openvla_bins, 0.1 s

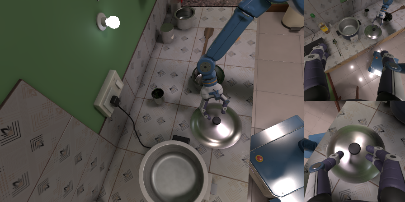R 288 56 816, 30 87 39, -95 30 5, 53, tips 0 -35 145, 12 35 146, -12 35 146. L 352 257 192, -37 1 93, 74 -60 30, 126, tips 0 75 145, 12 -74 147, -12 -74 147. Camera 871, -18 -48 -86

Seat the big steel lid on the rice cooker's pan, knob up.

130 134 132 128 128 128 111 128 123 129 128 132 129 128 132 129 128 128 128 128 128 128 255 128 128 128 128 128 128 128 128 128
